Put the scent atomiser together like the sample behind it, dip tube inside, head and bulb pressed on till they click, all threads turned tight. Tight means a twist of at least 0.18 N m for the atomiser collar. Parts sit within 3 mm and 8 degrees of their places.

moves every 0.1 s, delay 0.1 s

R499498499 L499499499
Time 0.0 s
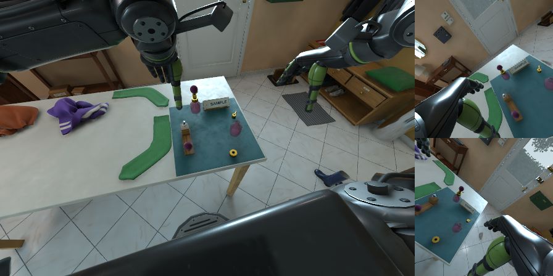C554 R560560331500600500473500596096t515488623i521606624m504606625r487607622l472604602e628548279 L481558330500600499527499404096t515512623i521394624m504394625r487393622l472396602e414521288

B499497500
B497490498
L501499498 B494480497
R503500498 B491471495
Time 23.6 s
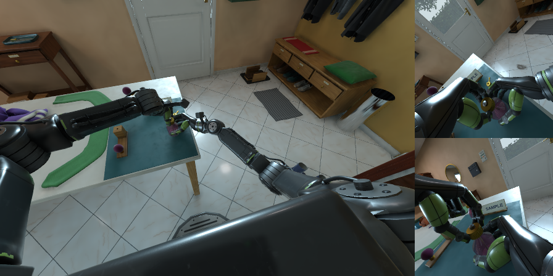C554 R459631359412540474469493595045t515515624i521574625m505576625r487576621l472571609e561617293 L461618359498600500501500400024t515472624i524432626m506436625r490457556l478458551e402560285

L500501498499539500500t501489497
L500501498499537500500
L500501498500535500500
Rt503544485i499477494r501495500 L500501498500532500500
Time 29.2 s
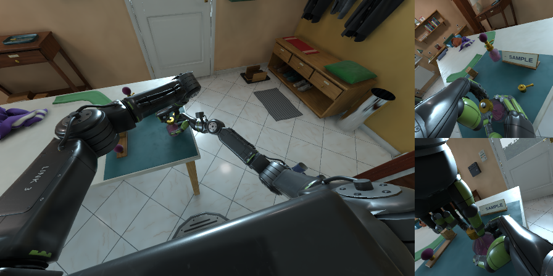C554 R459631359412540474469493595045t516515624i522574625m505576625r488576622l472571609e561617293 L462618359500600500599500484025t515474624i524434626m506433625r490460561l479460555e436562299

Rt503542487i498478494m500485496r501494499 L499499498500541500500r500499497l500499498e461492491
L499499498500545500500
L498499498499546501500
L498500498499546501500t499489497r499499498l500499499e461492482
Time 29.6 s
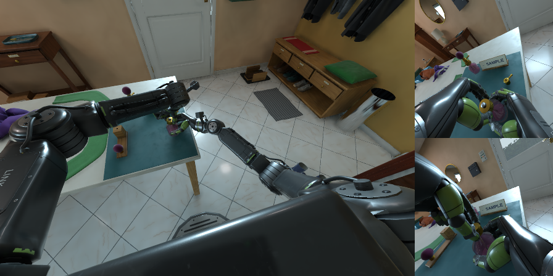C554 R459630359412540474469493595046t516515624i521574625m505576625r488576622l472571609e561617293 L462618359500600500572500431025t516474624i524434626m507433625r490459558l479460552e419559295

L498500498499546500500
L498500498499546500500
L498500498500546500500e473496482
L498500498500546499500e480492486
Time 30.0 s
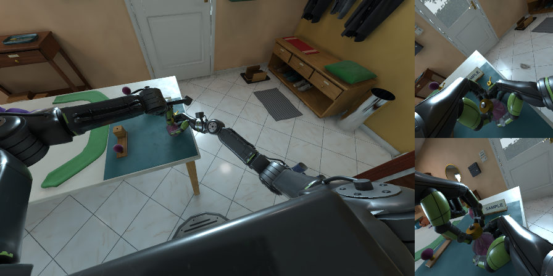C554 R459630359412540474469493595046t516514624i521574625m504576625r488575621l472571609e561617293 L462618358499600500509500400025t516474624i524434626m507433625r490458556l478459551e404557287

L497499499500541500500
L497499500500535500500
R501502499499500499500 L498499500500533500500
L498499500500532500500
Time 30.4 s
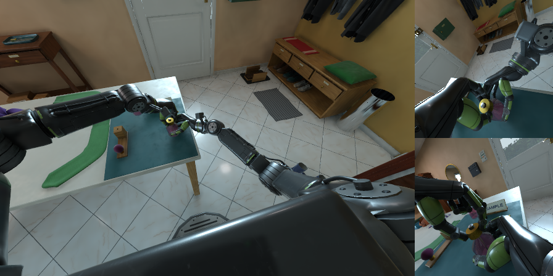C554 R459631359412540474469493595046t516514625i521574625m504576625r489575621l472571609e561617293 L462619358499600500448500414025t515473624i524434626m507432626r490458556l478459551e398555283

L499500501499532500500
L500500500499535501500e517526509
L499500499499540501500
L499500499499542501500
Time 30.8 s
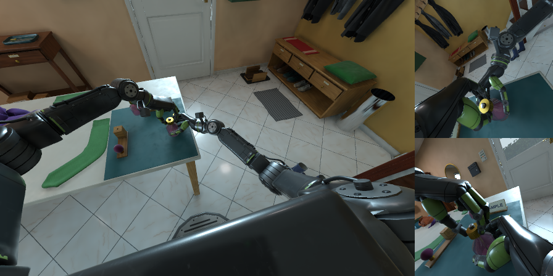C554 R459631359412540475469493595045t517515625i521574625m504576625r489575621l472571609e561617293 L462618358500600501413500451025t515474624i524434626m507433625r490458556l478459551e402562284

L500500499499537501500
L500500499500527501500
Rt500542486m500486496r500495499 L500499499500514500500
L499499499500504500500
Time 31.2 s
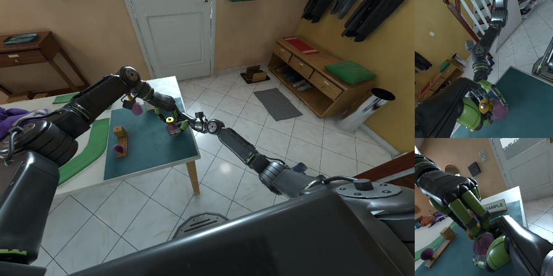C554 R459631359412540474469493595045t517515625i521574625m504576625r489575621l472571609e561617293 L462618358500600500400500503025t515474624i524434625m507433625r490458556l478459551e415564292

hold
R501503499t501543486
hold
hold
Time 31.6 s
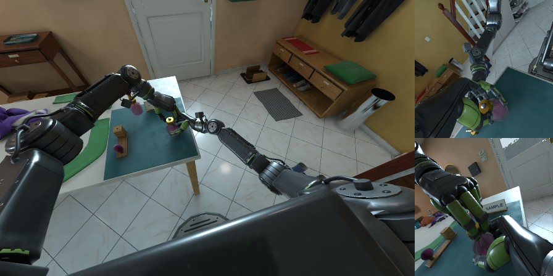C554 R459631359412540474469493595045t516515624i521574625m504576625r488575621l472571609e561617293 L462618358501600500400501506025t515474624i524434625m507433625r490458556l478459551e416564292

L500499499500499501500t499493499i499505499m500504499r500499500
L500499499500496501500t500498500i500501500m500501500r500499500
L499500499500491500500t500501500i500498500m500498500r500501500
L499500499500485500500t500503500i500496500m500496500r500501500
L499500500501472500500t501507500i500491500m500493500r500501501l500500501e472499484
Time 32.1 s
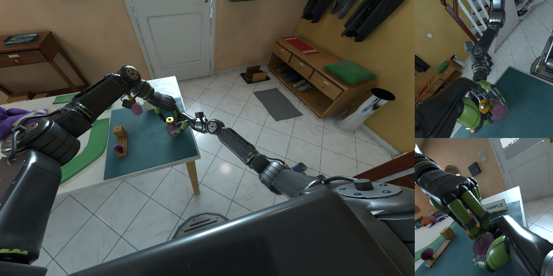C554 R459631359412540474469493595045t516515624i521574625m504576625r488575621l472571609e560617293 L462618358500600500400500499028t514475624i524433626m507431626r490458556l478459551e414564291

L500499499501460499500i500491499m500494499r500501502
Rt500543486 L500498498501459498500t500503500i500495499r500501506l501502505
L501498499501463498500t500501500i500499500m500499500r500501504l500501504
L502499499500464499500r500500503l500501502
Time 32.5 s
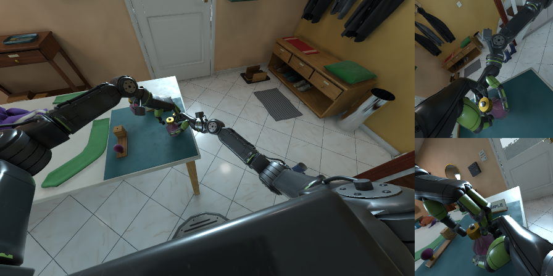C554 R459630359412540474469493595045t516515624i521574625m504576625r488575621l472571609e561617293 L461618358499600500413500450042t515481624i524424625m507424625r490460559l478459553e402563284

L502499499499464499500m500501500r500500502l500500502
L501499499500465499500r500500502
L501499499500463499500r500500502
L501499500500459499500r500500502l501500502
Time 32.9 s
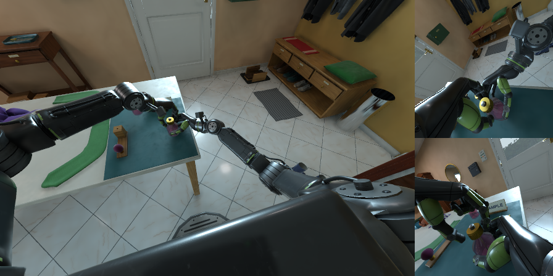C554 R459630359412540474469493595045t516515624i521574625m504576625r488575621l472571609e561617293 L462618358500600500452500412042t515481624i524425625m507425625r490460563l478460557e398558282

L502499500500456500500r500500502
L501500500500452500500r500500502
L501499501501449500500l500501501
L501499501501448500500
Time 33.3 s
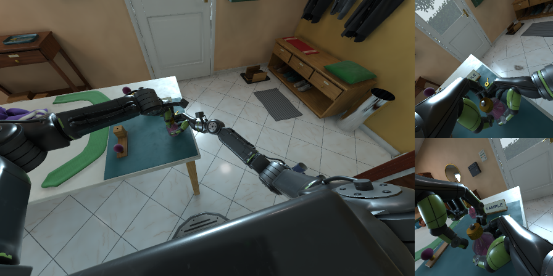C554 R459630359412540474469493595045t516515624i521574625m504576625r488575621l472571609e561617294 L462618358500600500516500401042t515481624i524425625m507425625r490460565l479460559e405560287

L501499500500447500500e545506521
L500499499500447500500
L501499499500448500500
Rt499543486 L501500498500454500500e546500512
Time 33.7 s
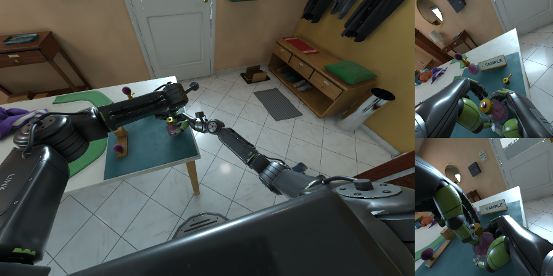C554 R459630359412540474469493595045t516515624i521574625m504576625r488575621l472571609e561617293 L462618359500600501582500442042t515481624i524425625m507425625r490460566l478461560e423564295

L500500498500461500500e538489509
L499498499500476500500
hold
L499499499
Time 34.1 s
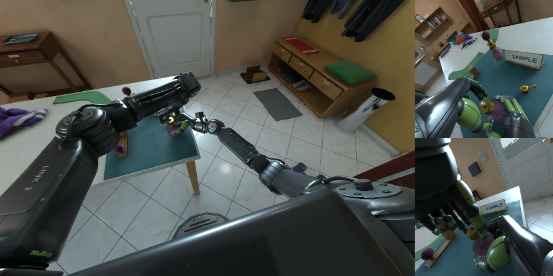C554 R459630359412540474469493595045t515515624i521574625m504576625r488576621l472571609e560617293 L462618358500600500600500495042t515481624i524425625m507425625r490460566l478461560e438562299

hold
hold
hold
hold
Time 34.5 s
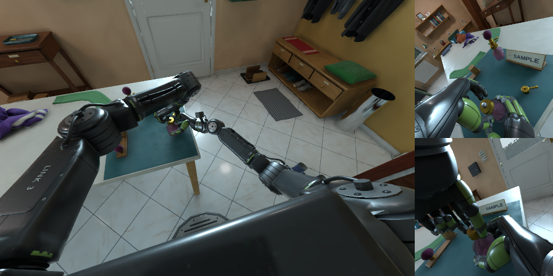C554 R459630359412540474469493595045t515515624i521574625m504576625r488576621l472571609e560617293 L462618358500600500600500495042t515481624i524425625m507425625r490460566l478461560e439562299

L499499500
hold
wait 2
Lt500490500i500511500m500510500
Lt500489500i500512500m500511500
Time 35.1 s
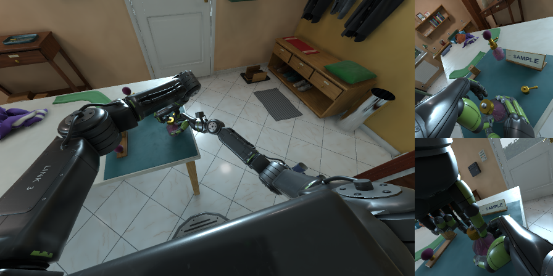C554 R459630359412540474469493595045t515515624i521574625m504576625r488576621l472571609e560617293 L462618359500600500600500495042t515481624i524425625m507425625r490460566l478461560e439562299

Rt501542487r500495499 Lt500489500i499508500m500510500
Lt500498499i499499499m500498499
Lt501494498i499501499m499500499r500500497l501499498
L499500499t501489497i499503499m499502498
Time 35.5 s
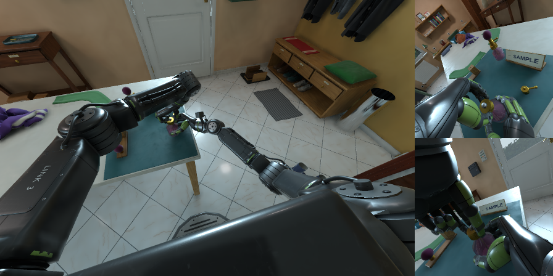C554 R459630359412540474469493595045t515515624i521574625m504576625r488576621l472571609e560617293 L462618359500600500600500495027t515475625i524433626m507433626r490460566l478461560e439562299

L499500499500504500500t501490498r500500497l501500497
L499499498500512500500t501488497i499507498m500506498r500500497l501500497
L498499498500522500500r500500497
L498499499500532500500t499489498m500505499r500500497l500500498e469493495
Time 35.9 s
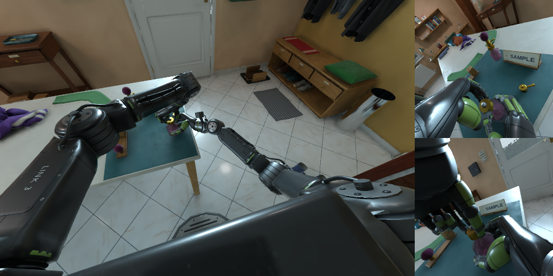C554 R459630359412540474469493595045t515515624i521574625m504576625r488576621l472571609e560617293 L462618359500600500599500487026t516474624i523433625m506433624r490460562l479461556e436562299

L499499499499539500500t499488497i500506499r500500497l500500498
L499500498499543500500l500500498
L499500498500546500500e461492487
L499500498500547500500t499488497r500499498l500499498
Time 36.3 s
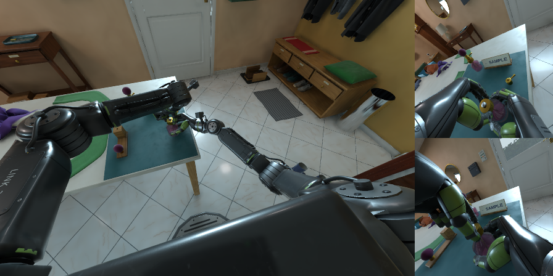C554 R459631359412540474469493595045t515515624i521574625m504576625r488576621l472571609e560617293 L462618359500600500577500436026t516474624i524433625m506433625r490460559l479460554e421560295

L499500498500547500500
L499500498500547500500e468495482
L499500498500547500500t498489497r499499499l500499499
R501503499 L499500498500547500500
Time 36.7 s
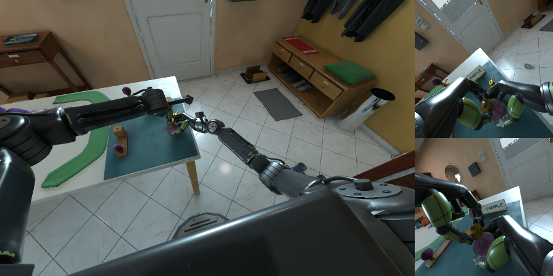C554 R459630359412540474469493595045t515515624i521574625m504576625r488576621l472571609e561617293 L462618359500600500517500401025t516473624i524433625m506433625r490459557l479459552e405556288

L499500499500544500500e485490489
L498499500500537500500i499507498m500506498r500498499
L498499500501533500500
L499500500501532500500
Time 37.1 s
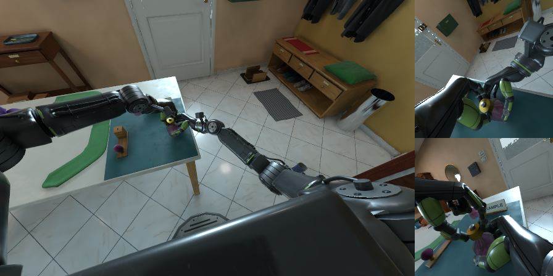C554 R459631359412540474469493595045t515515624i521574625m504576625r488576621l472571609e561617293 L462619358500600500454500411025t514473624i524433625m506432625r490458556l478459551e399554283

Rt502543486 L499500500500532501500
L500499500500533501500e511523506
L500500499500538501500e519528510
L500500499499543501500
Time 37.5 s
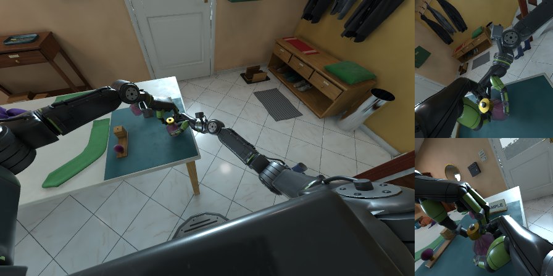C554 R459631359412540474469493595045t515515624i521574625m504576625r488576621l472571609e561617293 L462618358500600501417500444025t514473624i524433625m506432625r490457556l478459551e401560284

L500500499499540501500
L501500499500533501500
L501499498500521501500
L500499499500508500500
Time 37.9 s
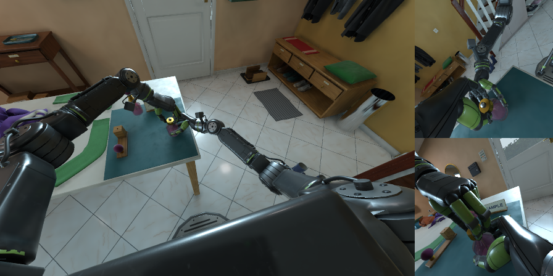C554 R459631359412540474469493595045t515515624i521574625m504576625r488576621l472571609e561617293 L462619358501600500400501499025t514473624i524433625m506433625r490457556l478459551e414564291

Lt501489498
hold
Lt501490498i499505499
Lt501496499i500502500m500502499
L500499499501498501500t500501500i500499500m500499500
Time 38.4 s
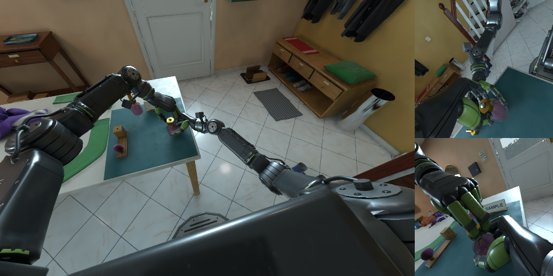C554 R459631359412540474469493595045t515515624i521574625m504576625r488576621l472571609e561617293 L462619358501600500400501506026t514474624i524434625m506433625r490457556l478459551e416564292

L500499499501493500500t500503500i500498500m500497500
L499500499500487499500t500504500i500496500m500496500
L499500499500475499500t500506500i500493500m500494500r500501502l500501502
L500499499500463500500t501504500m500496500r500502506l501502505e468497481
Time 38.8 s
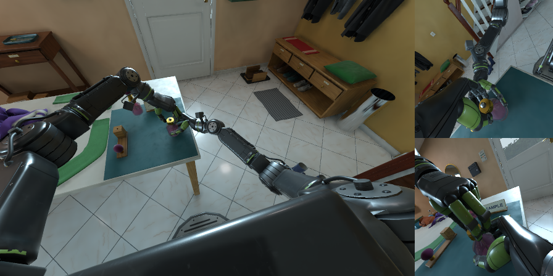C554 R459631359412540474469493595045t515515624i521574625m504576625r488576621l472571609e561617293 L462619358501600501400501495031t514477624i524431625m506430625r490457556l478459551e412565290

L500499499500460499500r500501505l500501504
L500498499500462498500t501501500r500501503
L501498499500465498500r500502503l500500502e485486491
L502499499500466499500r500502504
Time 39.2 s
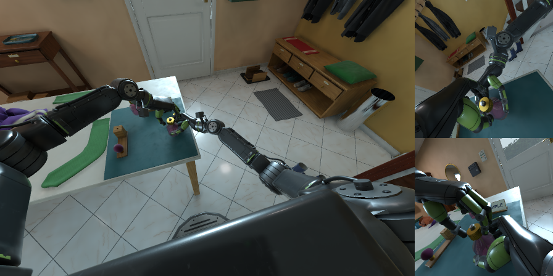C554 R459630359412540474469493595045t515515624i521574625m504576625r488576621l472571609e561617293 L462619358500600500419500442040t515480624i524425625m506426625r490459561l478460555e401562283

L501499498500466499500r500501503e496493498
L501499499500465499500r500500502l500500502
L501500499500462499500r500499501
L501499500500458499500r500499501
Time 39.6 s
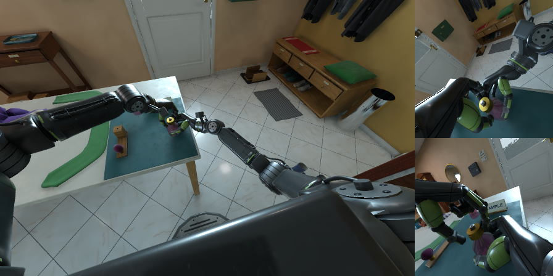C554 R459630359412540474469493595045t515515624i521574625m504576625r488576621l472571609e561617293 L462619358500600500458500409040t515481624i524425625m506426625r490461565l478460557e398559282

L501499501500454499500l501500501
L501499501500450500500e529505519
L501499500500448500500
L501499500500448500500l500501501
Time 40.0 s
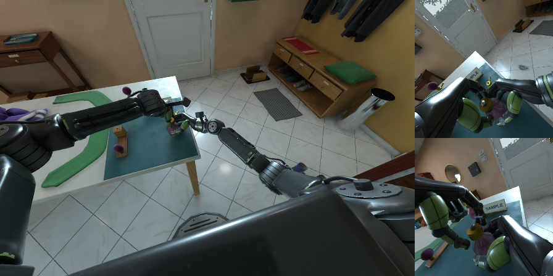C554 R459630359412540474469493595045t515515624i521574625m504576625r488576621l472571609e561617294 L462618358501600501526500403040t515481624i524425625m506426625r490460566l479460559e406561288

L501500500500448499500e546506520
L501499500500447500500
L500498499500450500500
L500500497499457499500e541496510
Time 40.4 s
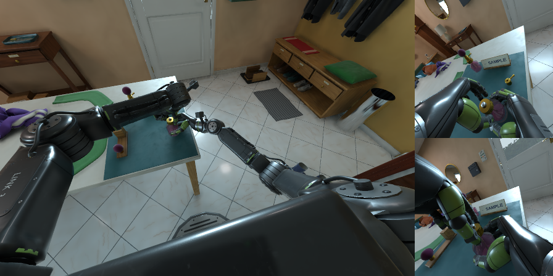C554 R459630359412540474469493595045t515515624i521574625m504576625r488576621l472571609e561617293 L462618359501600502587500451040t515481624i524425625m506426625r490460566l478461560e425564296

L500500498499469499500e532489508
L500498499500485500500
hold
hold
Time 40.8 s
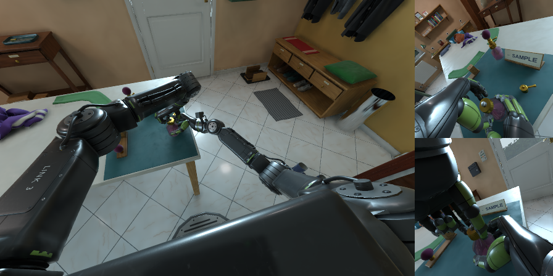C554 R459631359412540474469493595045t515515624i521574625m504576625r488576621l472571609e560617293 L462619358500600500600500495040t515481624i524425625m506426625r490460566l478461560e438562299

L499499499
Lt500490500i499510500m500510500
Lt500489500i499512500m500511500
Lt500495500i500505500m500504500
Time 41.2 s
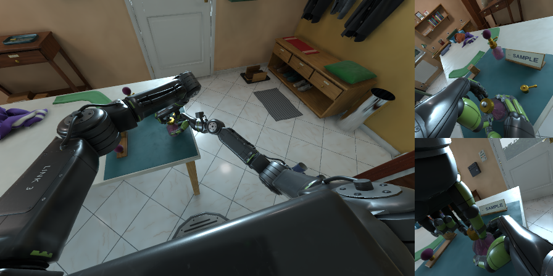C554 R459631359412540474469493595045t515515624i521574625m504576625r488576621l472571609e561617293 L462619358501600500600500495031t515476624i524430625m506431625r490460566l478461560e438562299

Lt501497499i500501499l500500499
Lt501491498i499502499m500501499r500500497l501500497
Lt501488497i499505498m500504498
L499499499500504500500r500500497l501499497
L499499500500512500500t501489497i499507498m500506498r500500497l501499497
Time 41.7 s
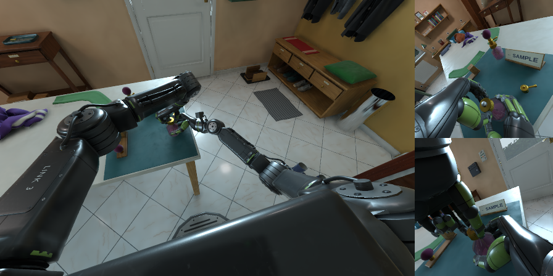C554 R459631359412540474469493595045t515515624i521574625m504576625r488576621l472571609e561617293 L462619358501600500600499494026t515473624i524432625m506433625r490460563l479461557e438562299

L499499500500522501500
L499499499500531501500m500505499r500500497l500500498e471493495
L499499499500538500500r500500497l500500498
L499499499500543500500
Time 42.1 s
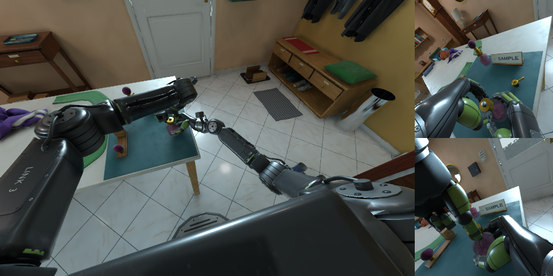C554 R459630359412540474469493595045t515515624i521574625m504576625r488576621l472571609e561616293 L462619359500600500590500457026t515473624i523432625m506433625r490460560l479460554e430561298

L499499500500546500500r500499498l500499498e460491486
L499499500500546501500
L499499499500546501500
L499499499500546500500i500506499r499499499l500499499e468495482
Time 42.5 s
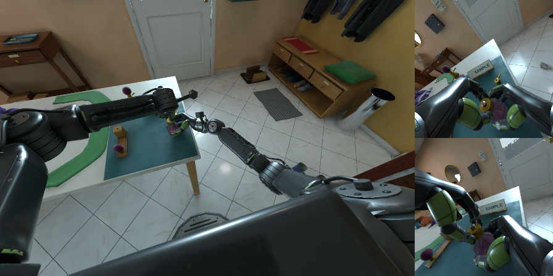C554 R459631359412540474469493595045t515515624i521574625m504576625r488576621l472571609e561616294 L462619359500600501542501409026t515473624i523432625m506433625r490459558l479459552e413557292

L499499499500546500500
L499499499500546500500
L499498499500543500500t499489498i499507499r500499499e486491490
L499498500500537500500
